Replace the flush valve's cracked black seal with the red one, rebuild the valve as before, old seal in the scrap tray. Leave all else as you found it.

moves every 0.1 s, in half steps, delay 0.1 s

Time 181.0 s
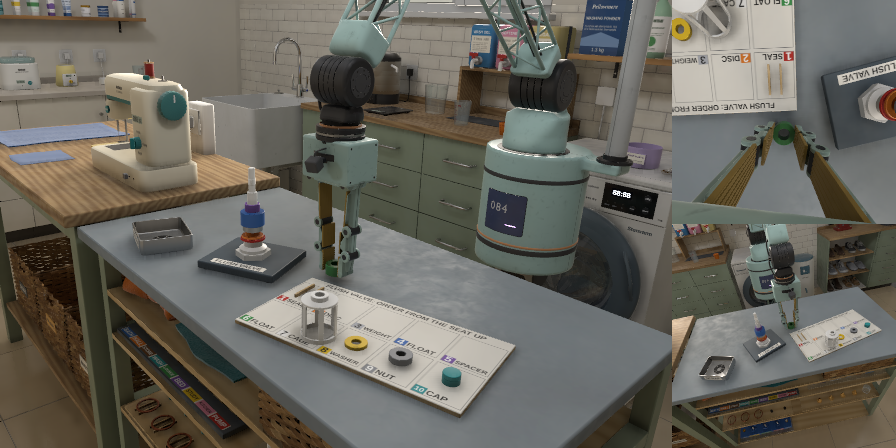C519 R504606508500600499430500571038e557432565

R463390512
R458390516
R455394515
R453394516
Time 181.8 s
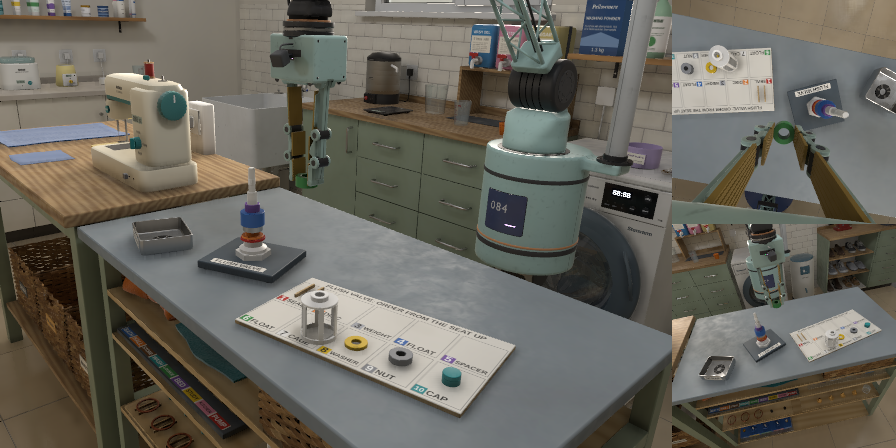C519 R487562513500600499429501571038e561416582

R393472534
R393494534
R419518527
R451530516
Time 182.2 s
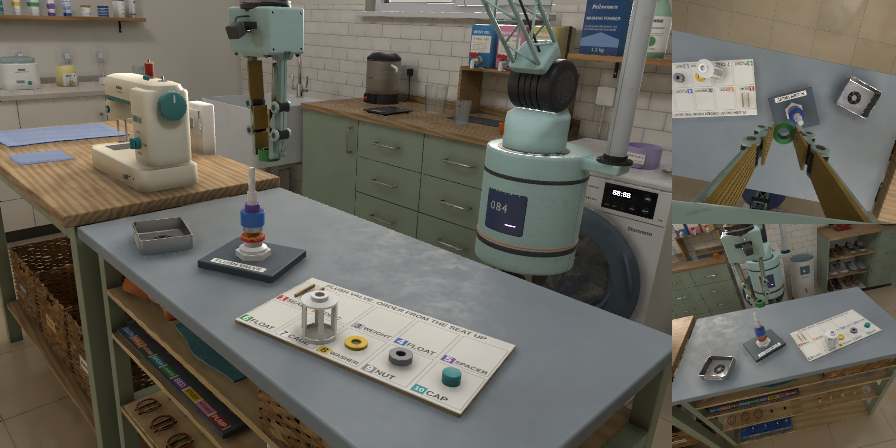C519 R467554520501600499429501571038e551420586

R480524506
R494512502
hold
hold
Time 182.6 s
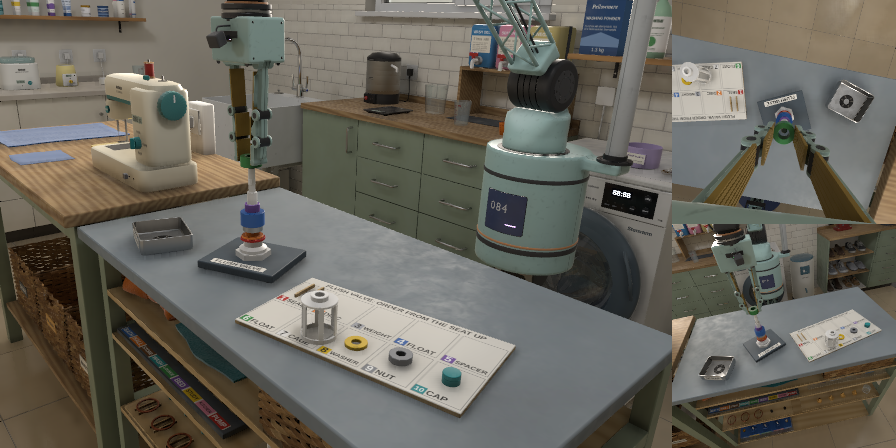C519 R461558522500600499430501571038e547424586

hold
hold
R498522501
R499542503
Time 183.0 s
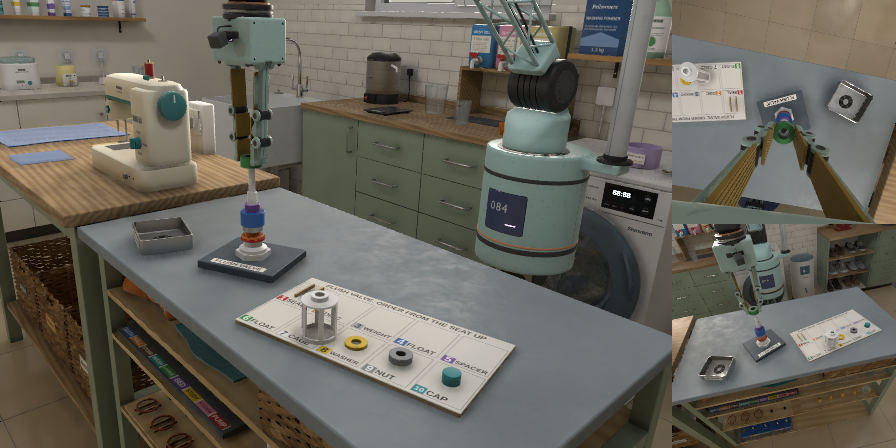C519 R461558522500600499430500571038e547424586

R498560501
R500558500
R502560499
R502558499
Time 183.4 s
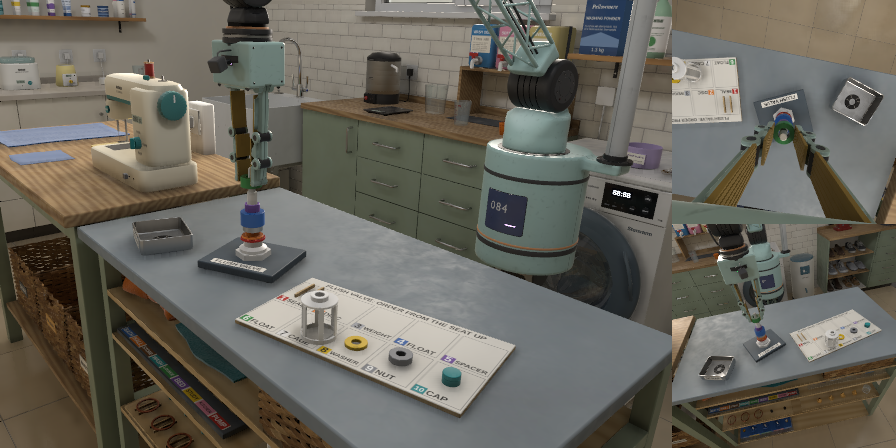C519 R461570522500600500430500571038e544428584

R500542500
R500524500
R500512500
hold
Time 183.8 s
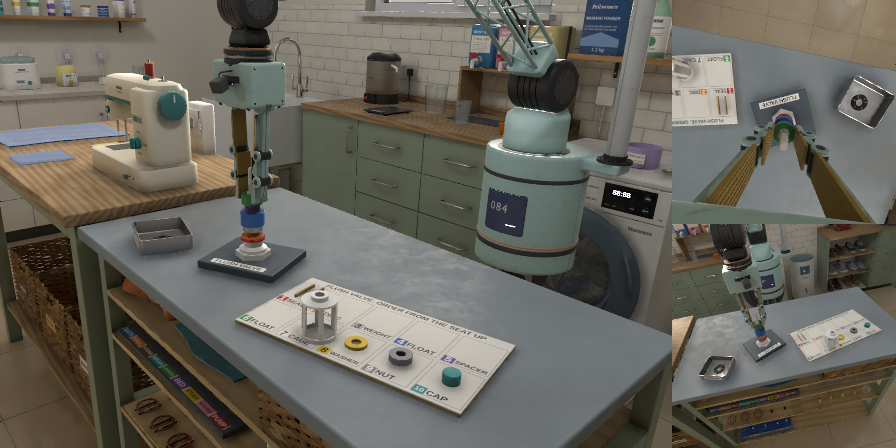C519 R461577522500600499430500571038e542431583

hold
R500502500
hold
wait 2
R500500500
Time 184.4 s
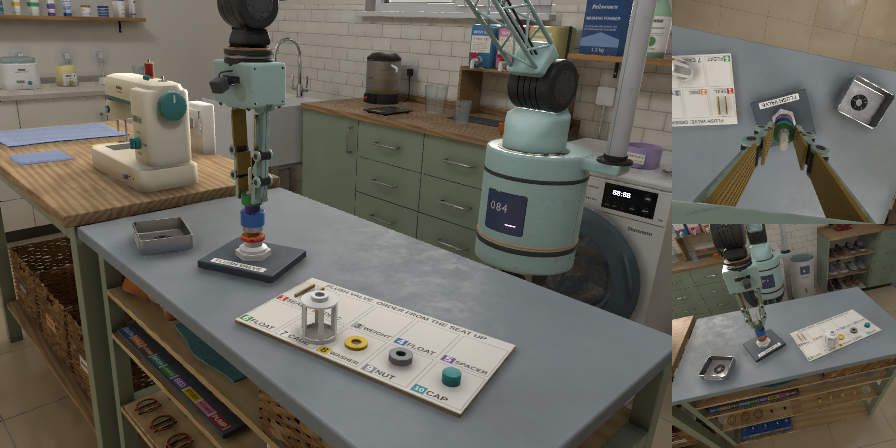C519 R461577522500600499430500571038e542431583

hold
hold
hold
R500500500500500500513
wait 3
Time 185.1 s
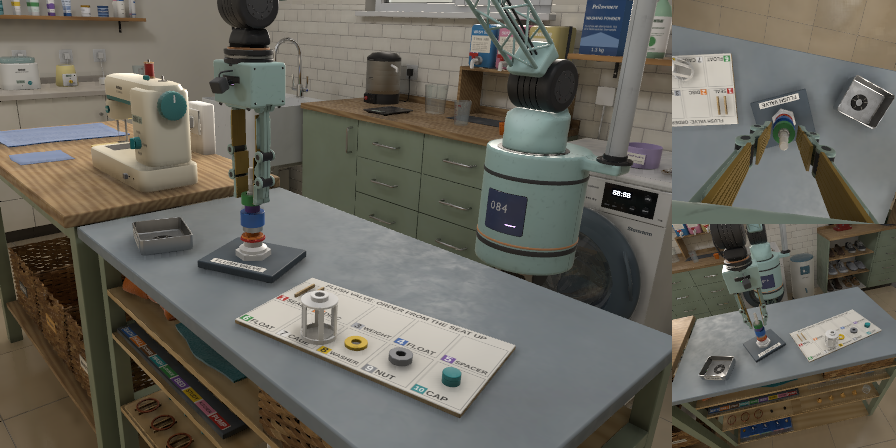C519 R461577522500600499430500571051e542431583

R500496500
R500480500
R500458500
R500426500
R503408493502500499523
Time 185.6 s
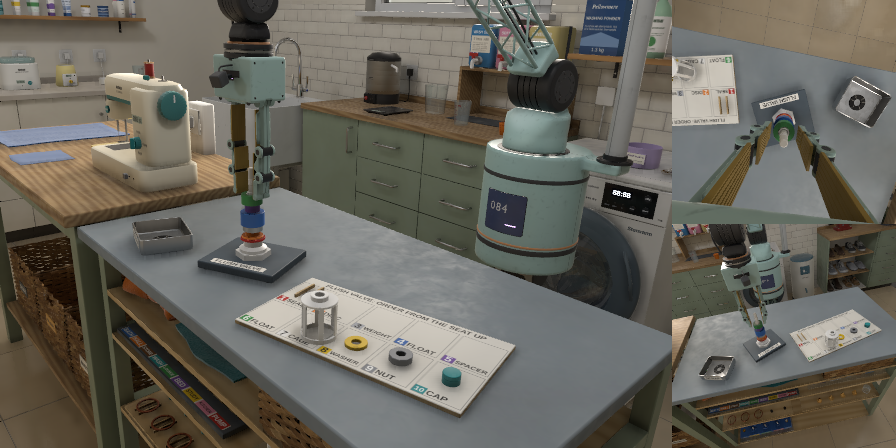C519 R461573522500600499430500571051e543429583

R517414467
R532442439
R542476415
R547500404
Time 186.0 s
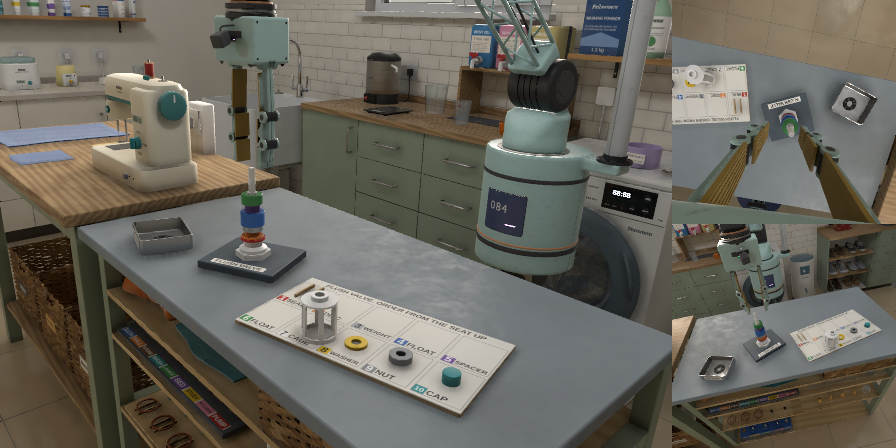C519 R464557516500600500430500571067e549424583

R550522401
R550530401
R550534405
R548536406
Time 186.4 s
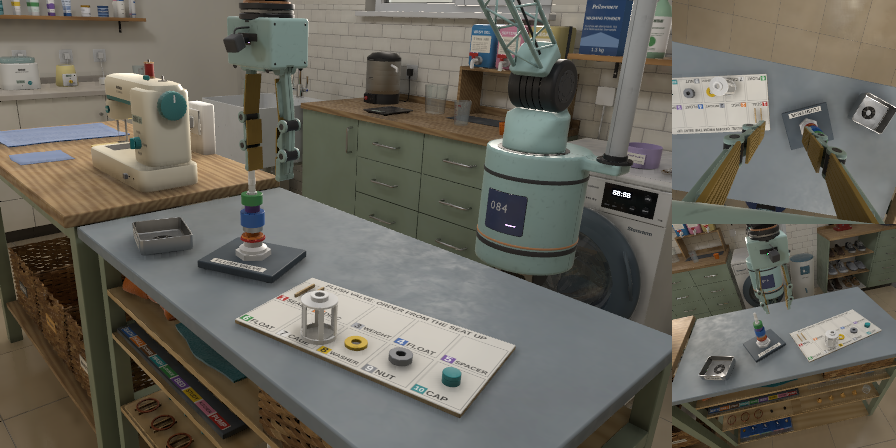C519 R474559497500600501430499571074e553430571

R548536406
R547536404
R547536404
R546534405
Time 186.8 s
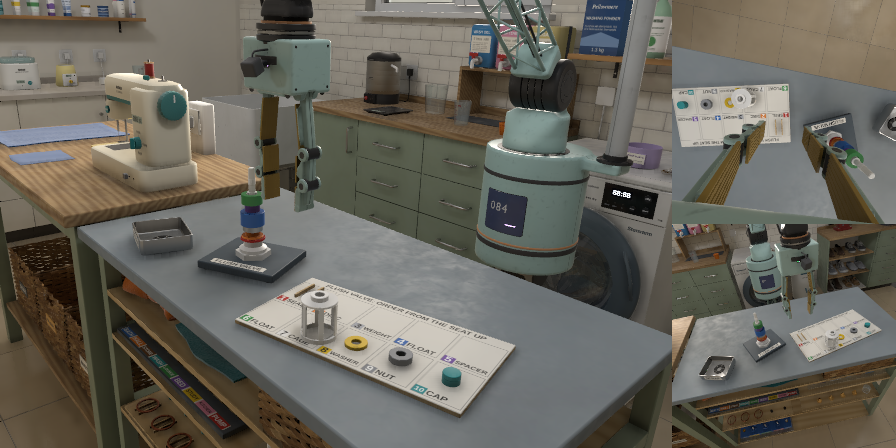C519 R483566477500600501430499571074e556438559

R547536407
R546542410
R539558422
R532572439
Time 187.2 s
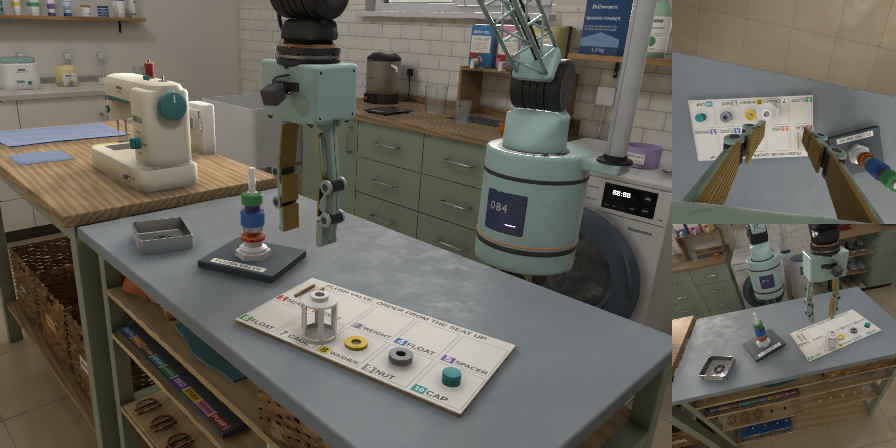C519 R493573458500600502430499571074e559450546

R517568465
R506550484
R499526498
hold
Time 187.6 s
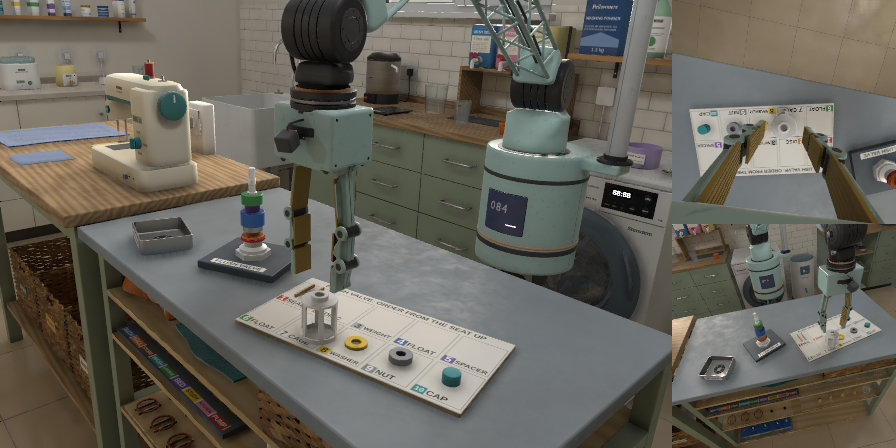C519 R497586449500600502430499571074e560459538

hold
hold
R500518500
R501534502
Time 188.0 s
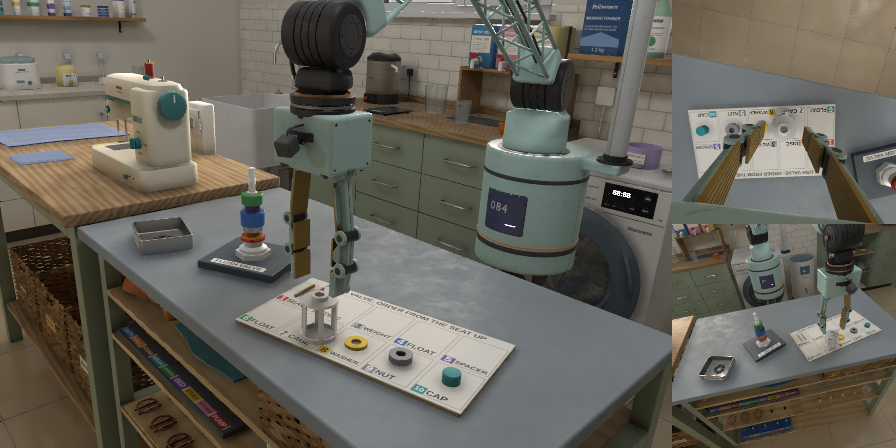C519 R497587449500600500429500571074e560459539

R501546502
R500542500
R500532500498500501500
R500524500
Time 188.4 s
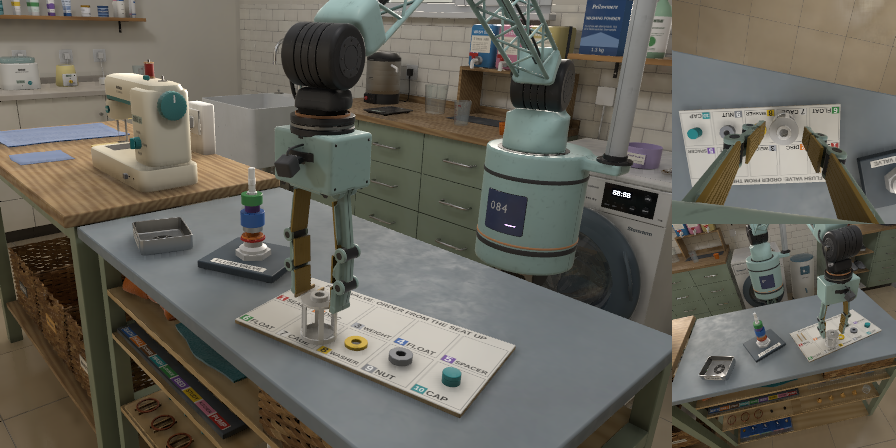C519 R497595449500600500430500571074e559462537

R500508500
hold
hold
R500500500500500500474
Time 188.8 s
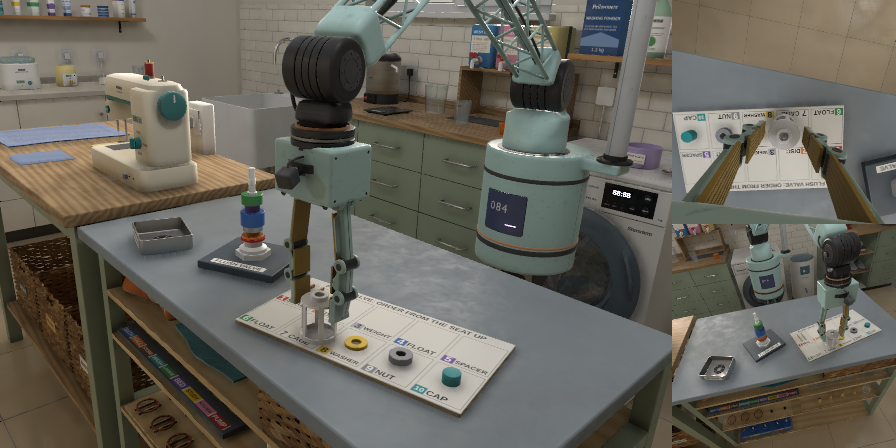C519 R497598449500600500430500571074e558463537

hold
hold
hold
hold
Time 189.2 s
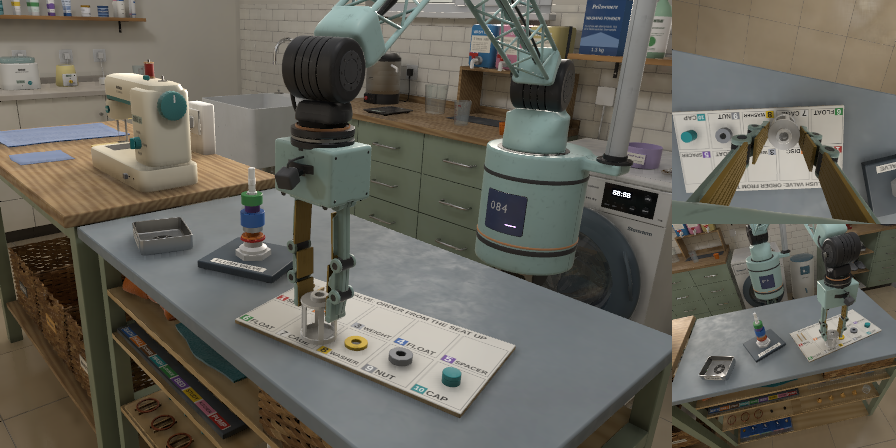C519 R497598449500600500430500571055e558463537

hold
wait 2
R500476500
R498450504
R489424524
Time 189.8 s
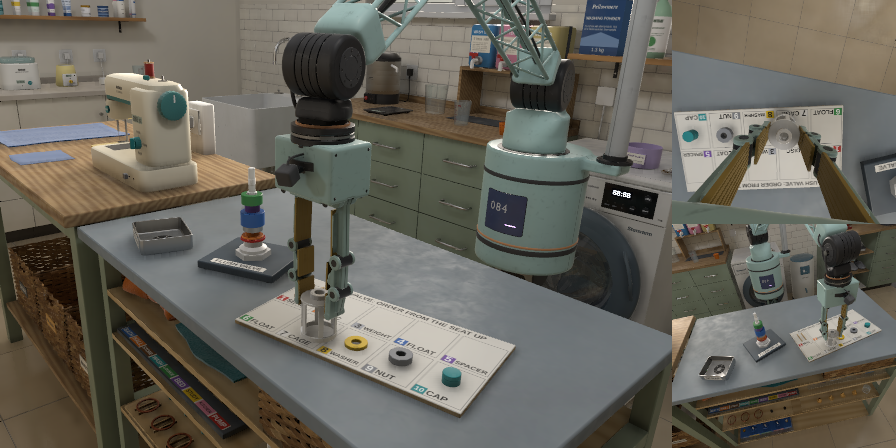C519 R497596449500600500430500571054e559463537

R476420547
R466422568
R462426577
R460432581
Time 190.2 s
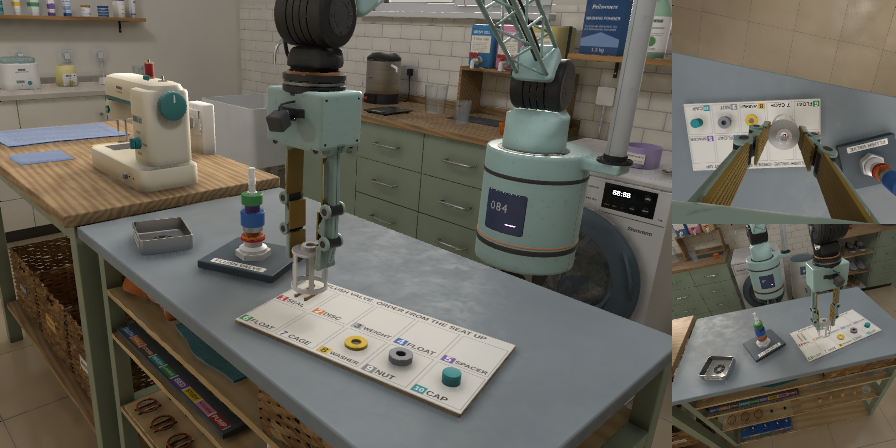C519 R492579459499600498429501571054e559450546

R458432582
R457430583
R458430582
R458432582
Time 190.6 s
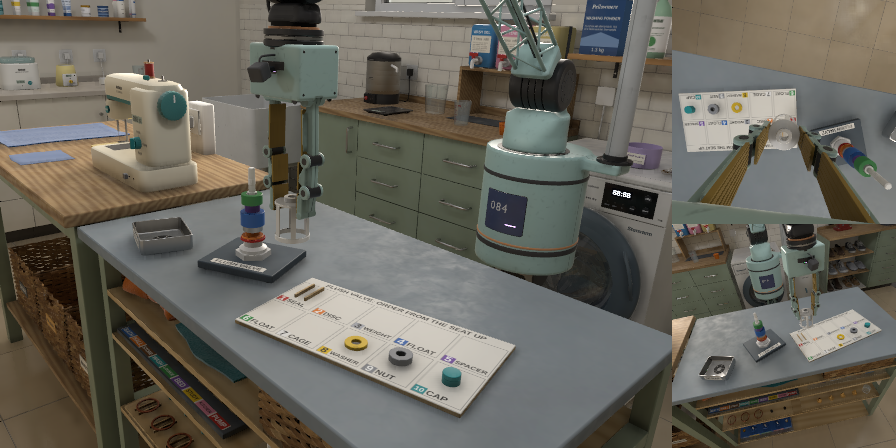C519 R484565476500600498430501571054e557438558

R457432583
R457436583
R457440588
R452452591
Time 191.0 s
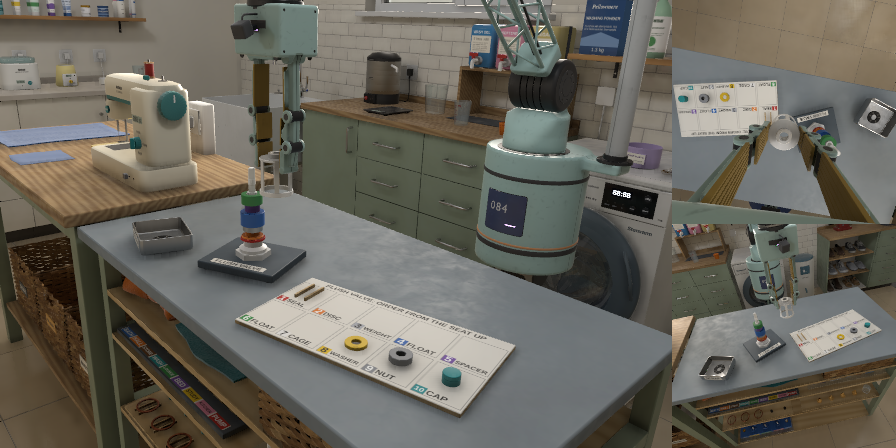C519 R475551494500600498429501571054e555428571

R449468598
R449484601
R453496596
R463508572
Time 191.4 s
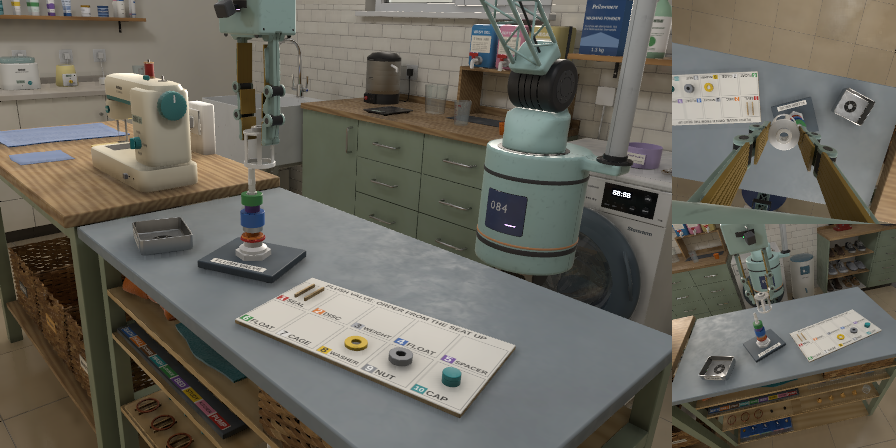C519 R465545514500600498429501571054e552421583

R476518547
R487516520
hold
hold
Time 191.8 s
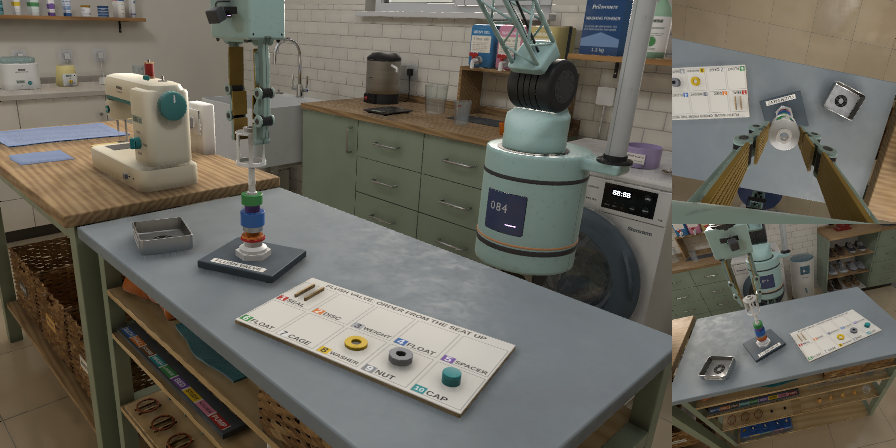C519 R461548523500600499430501571054e549421589

hold
R502518499
R502536499
R500552500
